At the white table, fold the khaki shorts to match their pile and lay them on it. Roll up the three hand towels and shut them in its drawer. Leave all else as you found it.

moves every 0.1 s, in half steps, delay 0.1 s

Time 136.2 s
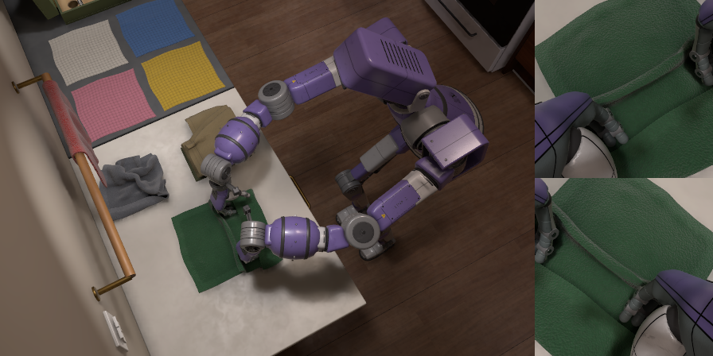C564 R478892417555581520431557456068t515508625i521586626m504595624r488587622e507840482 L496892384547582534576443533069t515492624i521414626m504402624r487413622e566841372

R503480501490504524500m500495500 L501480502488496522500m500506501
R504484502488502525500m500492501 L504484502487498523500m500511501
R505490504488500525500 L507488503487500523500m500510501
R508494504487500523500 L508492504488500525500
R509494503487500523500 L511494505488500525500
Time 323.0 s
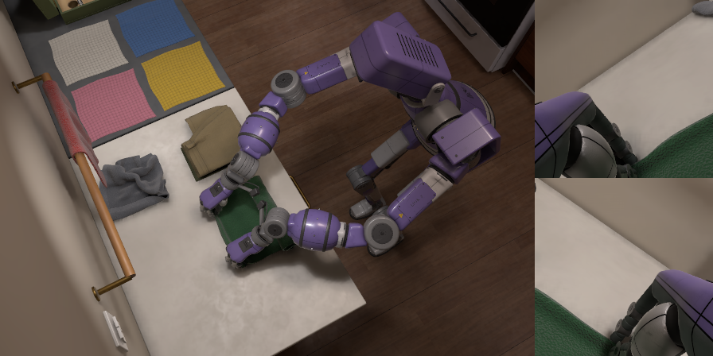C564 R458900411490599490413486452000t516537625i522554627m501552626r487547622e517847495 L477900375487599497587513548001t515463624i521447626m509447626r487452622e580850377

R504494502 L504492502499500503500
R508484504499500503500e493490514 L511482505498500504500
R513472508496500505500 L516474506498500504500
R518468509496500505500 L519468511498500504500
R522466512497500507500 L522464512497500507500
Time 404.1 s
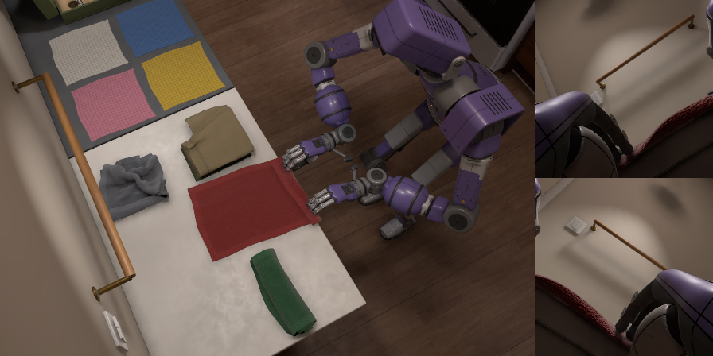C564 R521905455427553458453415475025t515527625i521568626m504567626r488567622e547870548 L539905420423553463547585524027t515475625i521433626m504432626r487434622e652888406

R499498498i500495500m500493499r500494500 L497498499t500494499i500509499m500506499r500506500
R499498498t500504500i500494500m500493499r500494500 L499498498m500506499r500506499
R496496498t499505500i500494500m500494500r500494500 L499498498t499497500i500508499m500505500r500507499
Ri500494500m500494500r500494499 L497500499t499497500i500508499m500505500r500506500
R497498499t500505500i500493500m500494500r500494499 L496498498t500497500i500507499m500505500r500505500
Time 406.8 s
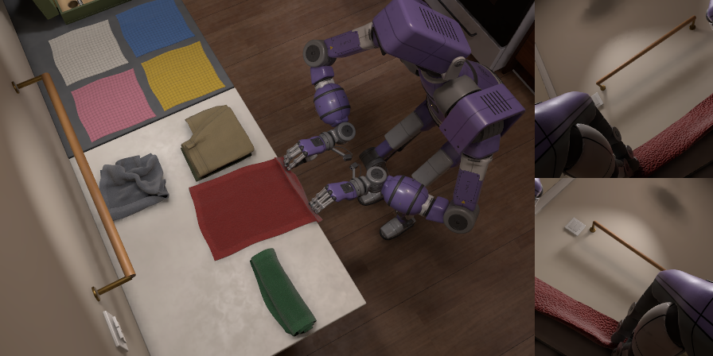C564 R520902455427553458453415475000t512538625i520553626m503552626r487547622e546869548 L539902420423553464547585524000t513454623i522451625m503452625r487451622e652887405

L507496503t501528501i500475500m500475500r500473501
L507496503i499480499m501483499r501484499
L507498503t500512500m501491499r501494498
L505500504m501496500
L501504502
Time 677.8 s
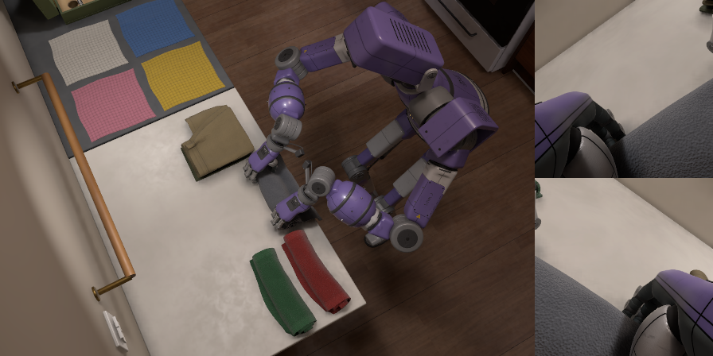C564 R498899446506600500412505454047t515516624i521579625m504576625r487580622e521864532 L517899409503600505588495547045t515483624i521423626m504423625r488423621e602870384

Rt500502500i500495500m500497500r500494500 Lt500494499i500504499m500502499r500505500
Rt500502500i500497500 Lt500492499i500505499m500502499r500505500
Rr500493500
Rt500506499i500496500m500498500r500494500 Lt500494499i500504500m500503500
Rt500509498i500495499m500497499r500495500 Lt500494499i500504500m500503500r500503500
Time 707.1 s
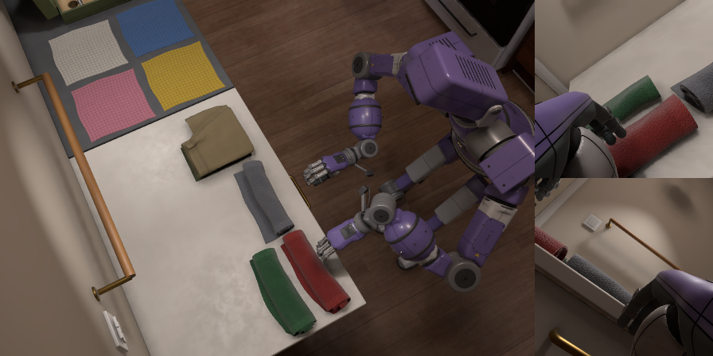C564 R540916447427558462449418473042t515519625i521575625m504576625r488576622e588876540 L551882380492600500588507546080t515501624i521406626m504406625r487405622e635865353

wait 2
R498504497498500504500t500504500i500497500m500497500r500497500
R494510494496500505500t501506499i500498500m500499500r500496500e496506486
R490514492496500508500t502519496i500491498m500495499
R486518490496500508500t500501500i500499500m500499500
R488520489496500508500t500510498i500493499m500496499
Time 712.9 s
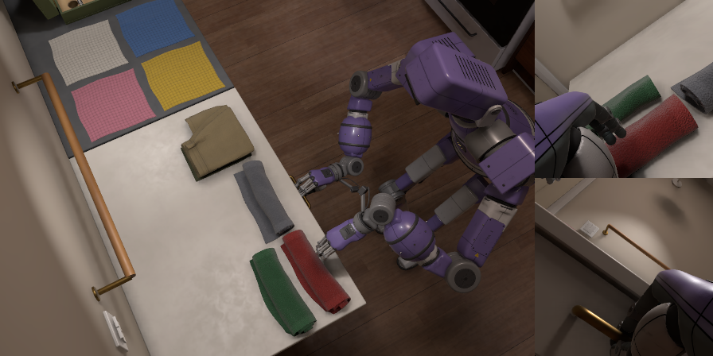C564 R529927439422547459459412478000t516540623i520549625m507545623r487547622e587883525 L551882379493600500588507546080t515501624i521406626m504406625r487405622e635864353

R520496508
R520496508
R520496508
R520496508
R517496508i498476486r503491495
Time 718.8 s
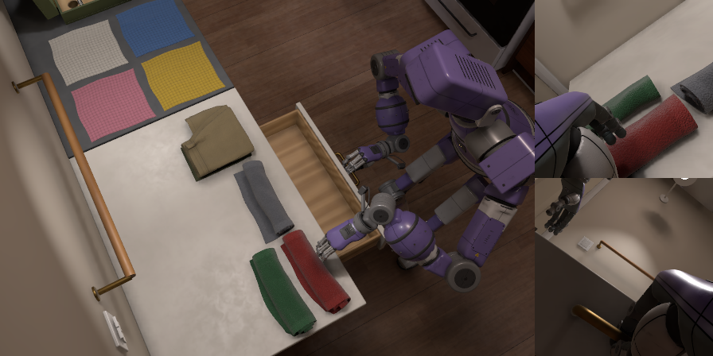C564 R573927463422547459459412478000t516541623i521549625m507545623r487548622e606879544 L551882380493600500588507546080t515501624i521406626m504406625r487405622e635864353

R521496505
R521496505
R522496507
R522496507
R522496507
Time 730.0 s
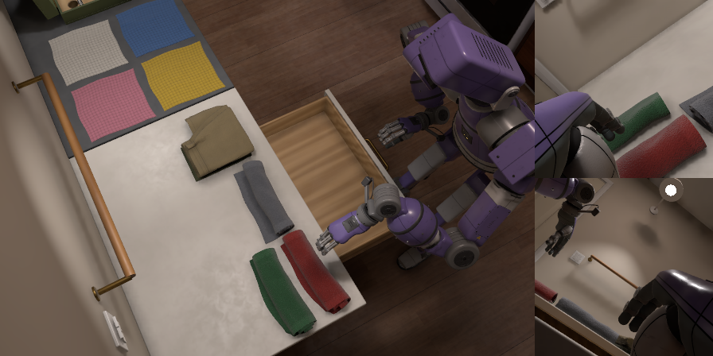C564 R603903480423549460456413477068t515505625i521589625m504588625r487589622e626855557 L551867379492600500588507546095t515508624i521398625m504398625r487398622e636862369

R466450489502500496500t500484500i500513501m500516500r500514500 L499502488
R459456482502500496500i500507501r500511500 L500504486
R452464475501500494500i500505500 L501504483
R443468469503500493500 L501504480
R439472466504500495500 L502504477
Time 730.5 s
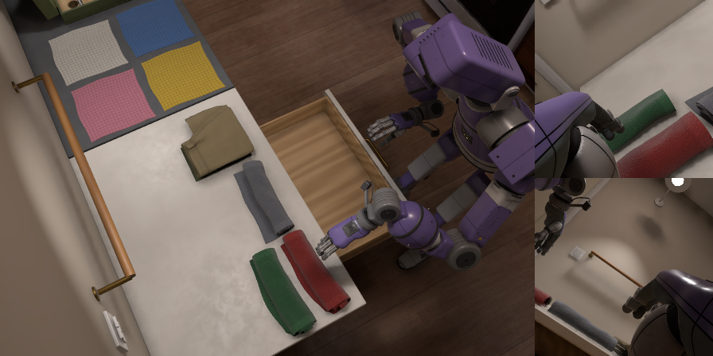C564 R592893474425554461452416475094t515492624i521601626m504601625r487602622e618850560 L551868375493600500588506547095t515508624i521398625m504398625r487397622e637861368

R436476466504500495500 L502504477502498499500
R436478466503500493500 L502504477
R439478466503500491500 L500504476
R441480462505498489500 L501506473
R444482456507498488500 L503506472
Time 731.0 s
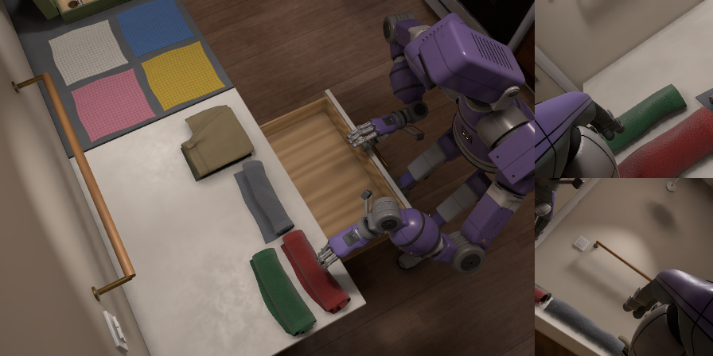C564 R575887465430561463446421472094t515492624i521602626m504601625r487603622e610850559 L551869369494600500588505548095t515508624i521398625m504398625r487397622e639861365

R446482452506498487500e468514481 L503506472501498497500
R448484451506498484500 L501508473
R449486450508498483500 L500506471
R452486446508496483500 L501508473
R454486446508496483500 L500506476502498499500
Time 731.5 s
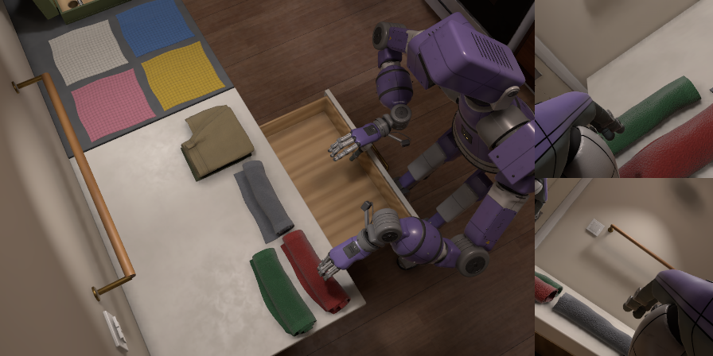C564 R561884451440573466436432465094t515492624i521602626m504601625r487603622e602855552 L551871361495600501587504548095t515508624i521398625m504398625r487397622e641860363

R456486445508498483500 L502508477
R457488442509498482500e451530441 L500508476
R462490439511496481500 L502508477
R463490438510496479500 L500506478
R464490435510498479500 L498506479502498499500
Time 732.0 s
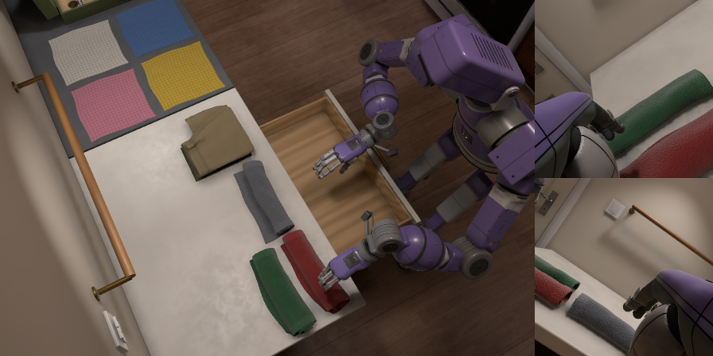C564 R550881436455585472426447458094t515492624i521602626m504601625r487603622e590863535 L552873355496600501587503549095t515508624i521398625m504398625r487397622e642859362

R467490433512498478500 L499508481
R469492432512498478500e448506412 L499508481
R469494432512498478500 L501510483499500498500
R469494432511498481500 L499508484501500497500
R469496432509498482500 L498508487
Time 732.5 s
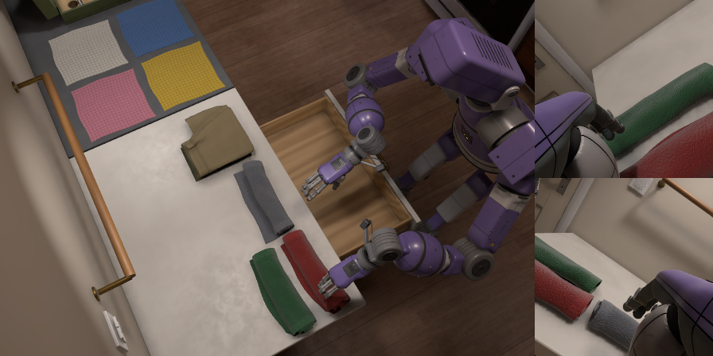C564 R542880418473594481418467452094t515492624i521602626m504601625r487603622e577865512 L551875350497600502587501550095t515508624i521398625m504398625r487397622e643858361

R470498431509498482500 L498508487500498500500
R473500431510500483500 L497508488
R475500430509500484500 L498508489502498499500
R474500429509500484500 L496508491
R475502430509500484500 L496508491
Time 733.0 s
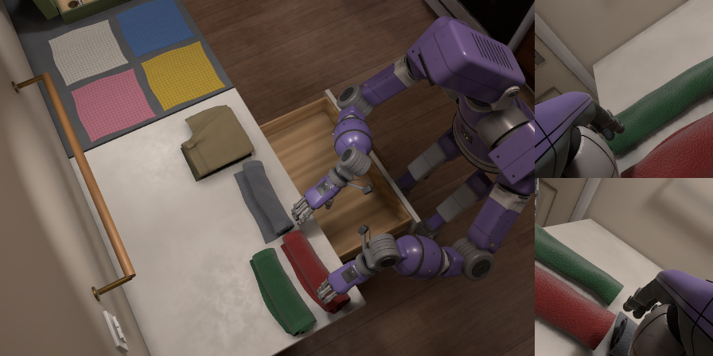C564 R535880397491599491415487449094t515492624i521602626m504601625r487603622e571861488 L551878347498600503586500551095t515508624i521398625m504398625r487397622e642858360

R477504433507500486500 L496510491
R475508435507500488500 L497516492501500497500
R475520437507500488500e494464430 L498528494
R475534442507500488500 L497538495
R483546463506500491500 L497550495502500499500
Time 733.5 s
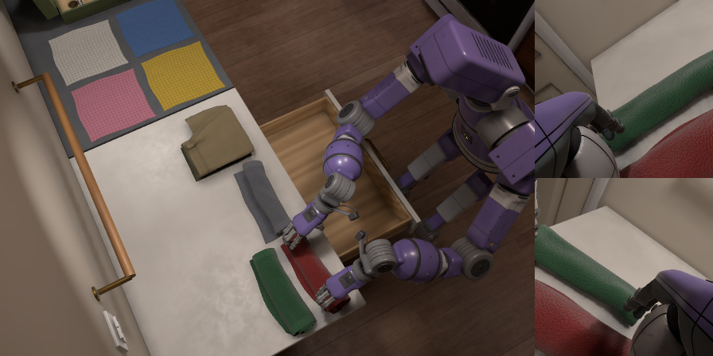C564 R529884382503600497414501449094t515492624i521602626m504601625r487603622e569852467 L550884345499600503586499551095t515508624i521398625m504398625r487397622e642859361

R490554485503500493500 L496556498502500496500
R493558497502502496500 L497556499
R497552499 L497550499501500497500
R500540500500500500500 L499540498
R500530500 L499528498502500499500
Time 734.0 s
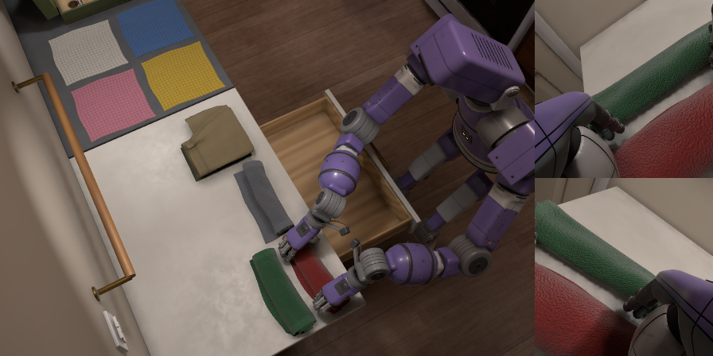C564 R528898380507600500414505449094t515492624i521602626m504601625r487603622e572853464 L549898345502600505586495551095t515508624i521398625m504398625r487397622e643861364

R500518500 L500516500
hold
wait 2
Rt500502500m500497500r500498500 Lt500498500m500503500r500502500
Rt500508500i500494500m500491500r500493500 Lt500492500i500506500m500508500r500508500
Rt500511500i500490500m500487500r500489500 Lt500488500i500510500m500512500r500511500
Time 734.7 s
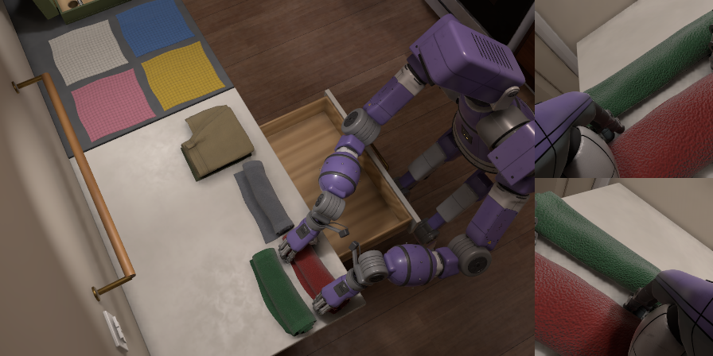C564 R528900380506600500414505449088t515495625i521600626m504598625r487600622e573854464 L549899345502600505586495551089t515505625i521400626m504401625r487400622e643862364

Rt500511499i500490499m500488500r500489500 Lt500489500i500510500m500512500r500511500
Rt500511499i500491499m500488500r500489500 Lt500489500i500509500m500512500r500511500
Rt500512500i500489500m500488500r500489500 Lt500488500i500510500m500512500r500512500
Rt500513500i500487500m500488500r500489500 Lt500488500i500510500m500512500r500512500
Rt500512500i500488500m500488500r500488500 Lt500490500i500509500m500512500r500512500
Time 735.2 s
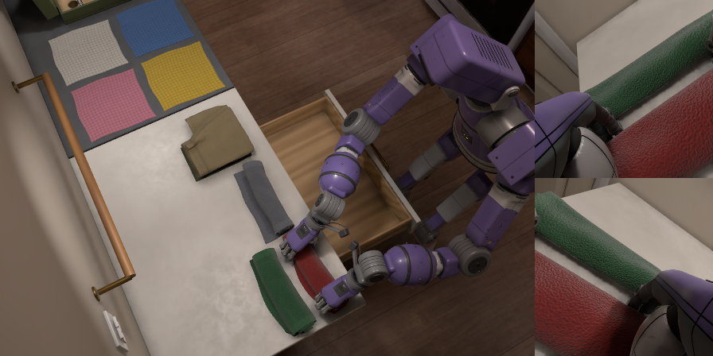C564 R528900380506600500414505449055t515512624i521584625m504580625r487583622e573854464 L549899345502600505586495551056t515488625i521415626m504419625r487418622e643862364

Rt500510500i500488500m500493500r500488500 Lt500491500i500511500m500511500r500512500
Rt500508500i500495500m500495500r500494500 Lt500491500i500512500m500505500r500506500
Rt500502500i500495500m500496500r500495500 Lt500497500i500507500m500504500r500504500
Rt500503500i500496500 Lt500496500i500505500
Rt500501500i500498500m500499500r500494500 Lt500496499i500504499r500506500
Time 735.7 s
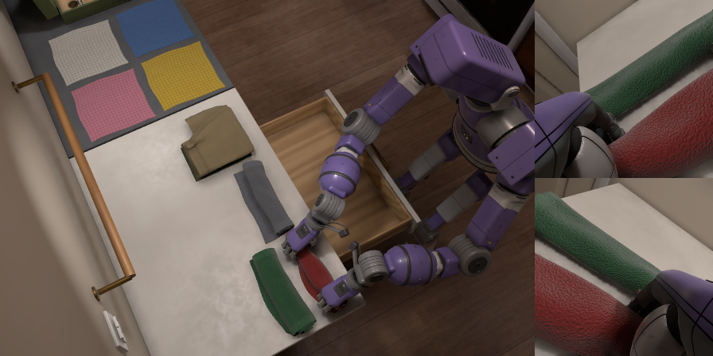C564 R528900380506600500414505449034t515522624i521572626m504570626r487571622e573854464 L549899345502600505586495551034t515479625i521429626m504430626r487430622e643862364

Rt500507499i500496499m500498499 Lt501491498i500507498m500504499r500507500
Rt501512498i500493499m500496499r500495499 Lt501487497i500509498m500505499r500507500
Rt501513498
Ri500493499 Lt500493499i500504500
Rt500509498m500496500r500497500 Lt499498500i500502500m500501500r500502500
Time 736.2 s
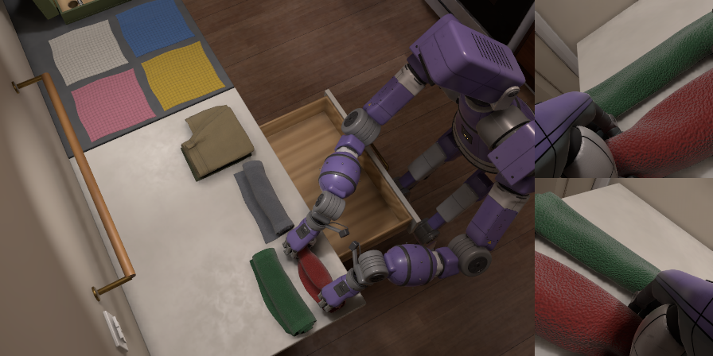C564 R528900380506600500414505449026t516527624i521568625m504568625r487565621e573854464 L549899345502600505586495551019t516470623i521437625m504435625r487438622e643862364

Rt500506499 Lt499499500i500501500
Rt500504499i500496499r500497500 Lt499499500m500501500r500503499
Rt500503499r500497500 Lt499499500
Lt499500500
Rt499503500i499498500m500499500
Rt499503500
Rt499503500 Lr500501500
Lt499499500
Li500500501
hold
Lr500501500
hold
Rt499503499 Lm500501500r500502500
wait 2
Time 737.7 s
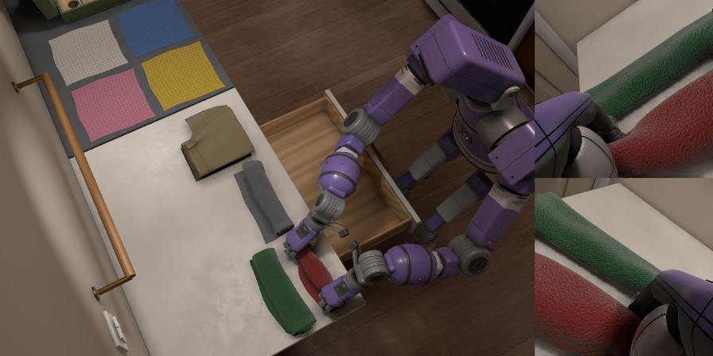C564 R528900380506600500414505449027t516525624i521568626m504566626r487562622e573854464 L549899345502600505586495551021t515473624i521437625m504437625r487442622e643862364

Lt500498500i500501499
hold
hold
Li500501500
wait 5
R501488502 L500488500
R501476502 L500476500
R501462502 L501462502
R504454502498500501500t500503500 L505454504498500501500
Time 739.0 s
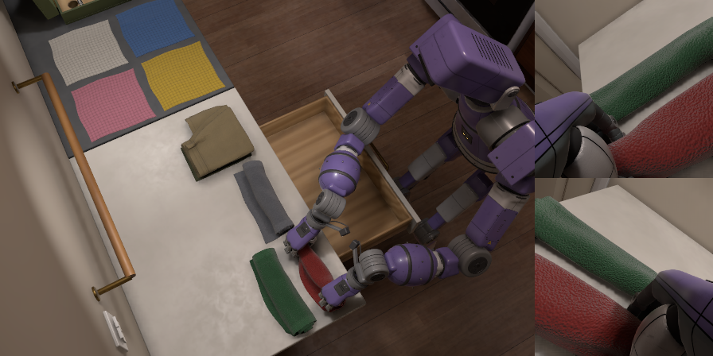C564 R528894380506600499414505449027t515525624i521567626m504566626r487562622e572853464 L549893345502600505586495551021t515473625i521437625m504437625r487442622e642861363

R512452507498500504500 L512452507498500504500
R518452512498500504500 L517452510498500504500
R526456521498500504500e489504527 L524456522498500504500
R533458531498502504500r501498500 L532458529498502504500
R534470537498502504500 L533470535498502504500
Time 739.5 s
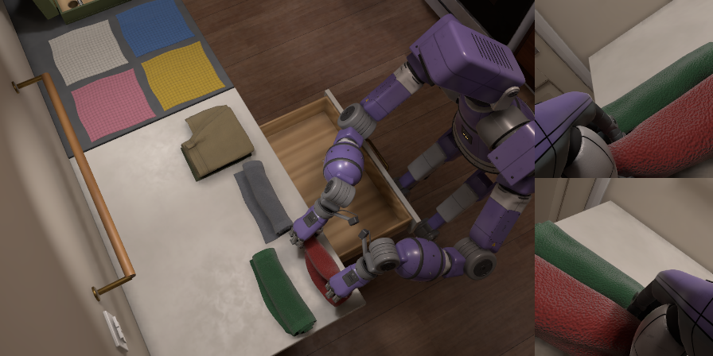C564 R535882386502600497413500450027t515525625i521567626m504566626r487561622e570854470 L556881350498600503586500550020t515473625i521437625m504437625r487442622e647861361

R533480538498500504500 L530482538498502504500e529508497
R525490541498500504500r500499499 L522490540498502504500
R518494545499502503500 L518496545498502504500
R514498553499502503500 L511498553
R510498558499502503500 L507498558498502501500
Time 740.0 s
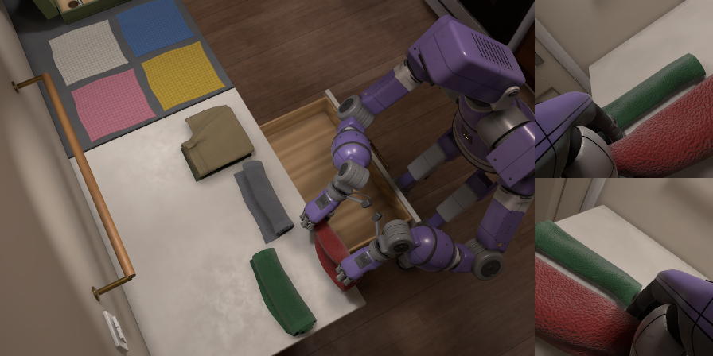C564 R540880397498600495413496451027t515525625i521567626m504566626r488561622e571859482 L561879361494600501587504550020t516473625i521437625m504437625r487442622e652864363

R507498560498502501500 L504500560498502501500
R503500563498502501500 L502500561499502503500
R502500561 L501498562499502503500
R502500561499500503500 L500500560
R500502558499502503500e501500559 L497502557498502501500
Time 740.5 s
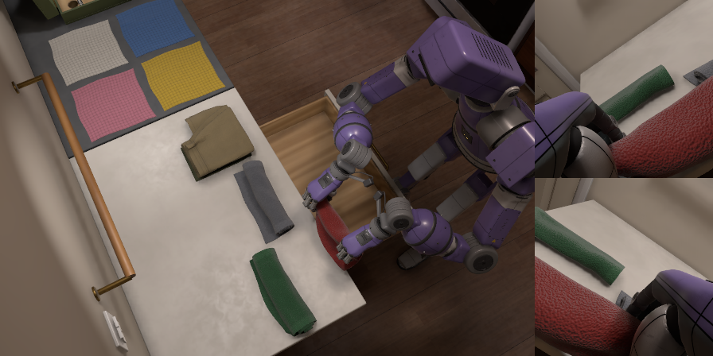C564 R541879415496600493413493452027t515525625i521567626m504566626r488561622e572863498 L561879379492600500587507548020t516473625i521437625m504437625r487442622e650868369

R497504557 L496504555
R495508557 L493508555499502503500
R493510558499502503500 L493512558
R493514558 L491514559
R492516556 L489516555498500501500
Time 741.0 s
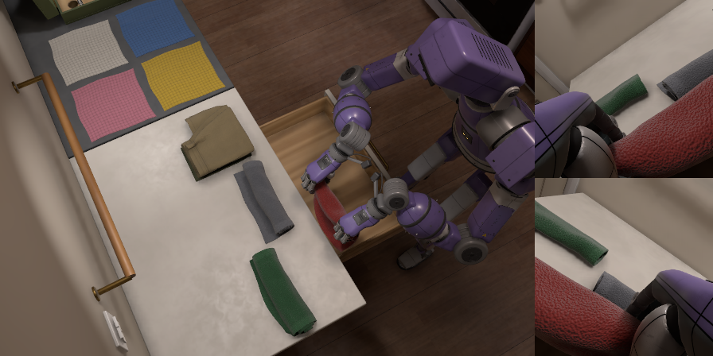C564 R540881429494600493412491453027t515525625i521567626m504566626r488561622e574862514 L560881393491600499588508547020t516473625i521437625m504437625r487442622e646872378

R492520556 L491520554
R493522555 L493522555499502503500e493510526
R498524552498502501500 L497522553e496508522
R502524549 L499524549
R502526547499500503500 L501526545498500501500
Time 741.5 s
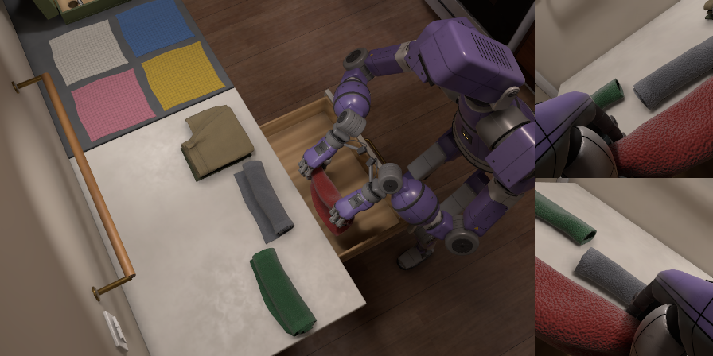C564 R539887443493599492412490454027t515525625i521567626m504566626r488561622e580859530 L558887407489599498588510546020t516472625i521437625m504437625r487442622e644874385

R505530543 L506530542
R509536542e523480549 L511536541499500503500
R511538538498500501500e523482545 L511540538
R512538533e522488536 L511538531
R512532525e519492525 L509532525
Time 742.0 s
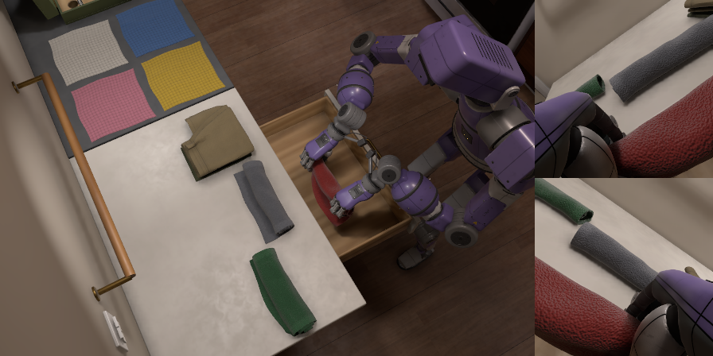C564 R541897454492599491412489454027t515525625i521567626m504566626r488561622e586855543 L560896417488599498588512546020t516472625i521437625m504437625r487442622e648878391

R507524517e516494516 L508524519
R505518511e511496512 L506518513
R504510507 L503508505
hold
hold
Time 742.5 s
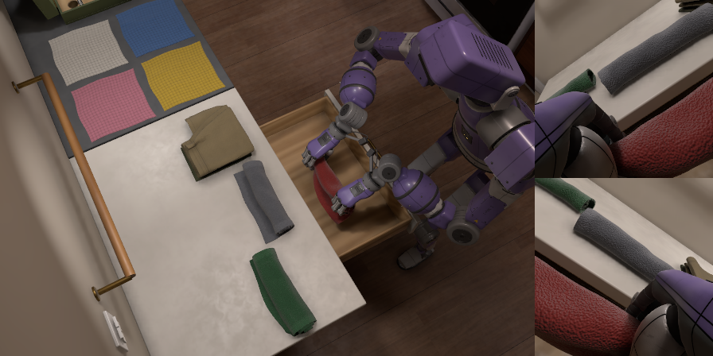C564 R543901456492599491412489454027t515525625i521567626m504566626r488561622e588854545 L562900420488599498588512546020t516472625i521437625m504437625r487442622e650878393

L500500500498500501500
hold
hold
R504506502 L504506502502500499500
R509512506 L509512506
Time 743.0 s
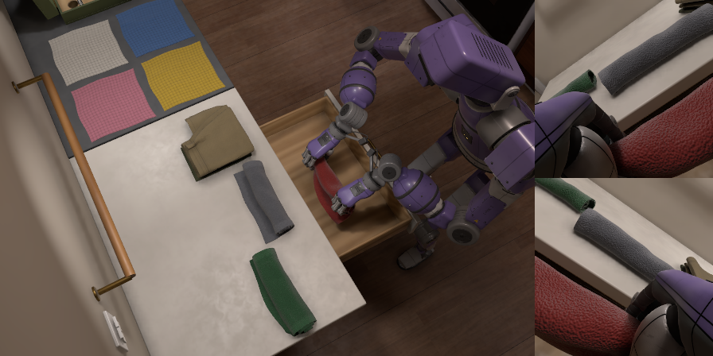C564 R543901457492599491412489454027t515525625i521567626m504566626r488561622e589854545 L562901420488599498588512546020t516472625i521437625m504437625r487442622e650879393

R514518510502500499500 L514518510501500497500
R516522513502500496500 L518522512501500497500
R520526515502500496500 L520526515502500496500
R523526516502500496500 L523528516504500495500
R524526515503500493500 L524528515503500493500
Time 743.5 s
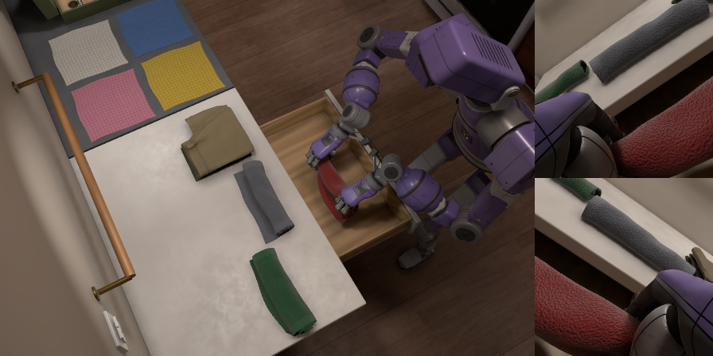C564 R549908460495600493412493454027t515525625i521567626m504566626r488561622e592854548 L567908424491600499588508546020t516472625i521437625m504437625r487442622e654880395

R524528515504500492500 L524528515503500493500
R524528515504500492500 L524528515503500493500
R524526515503500493500 L526528514504500492500
R524526515503500493500 L526526514504500492500e513502498
R527526515504500492500 L526524514504500492500
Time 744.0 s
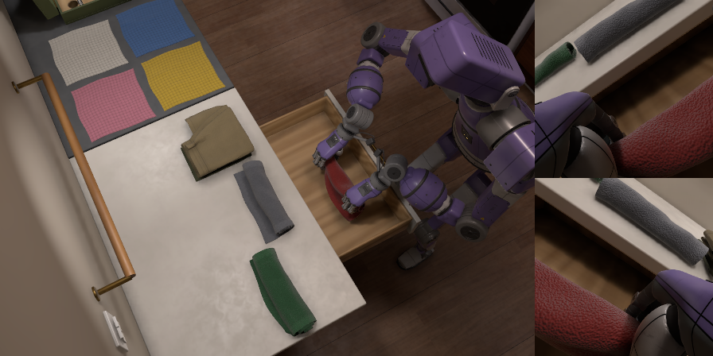C564 R556915464502600496412500453027t515525625i521567626m504566626r488561622e595853550 L575915428498600503589500547020t516472625i521437625m504437625r487442622e659881396

R527526515506500491500 L526524514504500492500
R529526514506500491500 L527526515506500491500
R529524514506500491500 L527526515505500489500
R527524515505500489500 L527524515505500489500
R523522513505500489500 L526522514507500488500
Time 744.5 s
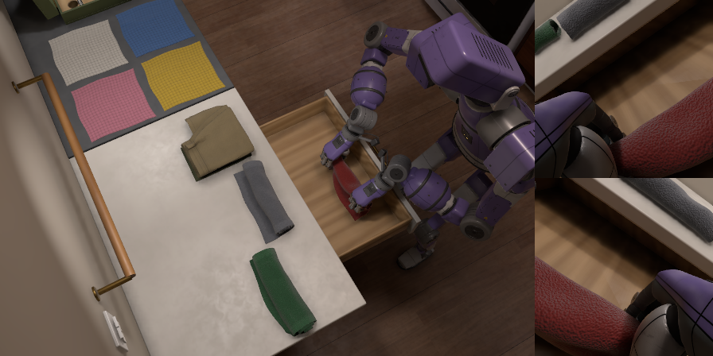C564 R563921468510599501412509454027t515525625i521567626m504566626r488561622e597853551 L582921432506600507588492546020t516472625i521437625m504437625r487442622e663882398

R522522512507500488500e496498501 L525522512507500488500
R524522510507500486500 L522522512507500488500
R519520511507500486500 L518520509507500488500
R516516509507500488500 L514516507507500488500
R513512506506500491500 L512514507505500489500
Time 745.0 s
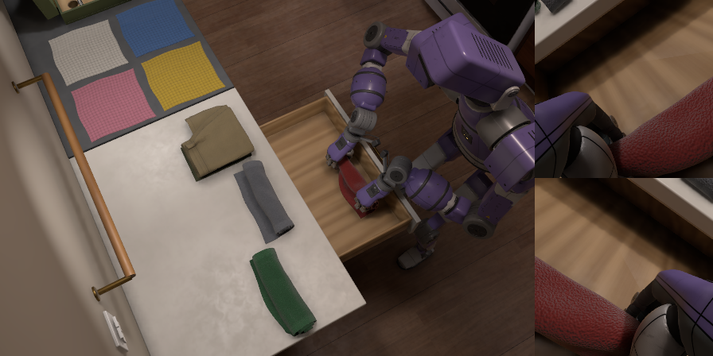C564 R569927471521597507414522455027t515525625i521567626m504566626r488561622e596854551 L588926435517598513587479546020t516472625i521437625m504437625r487442622e665882399

R509508503503500493500 L508510504504500492500
R505506504501500494500 L507506503503500493500
hold
R500502500502500499500
L500500500
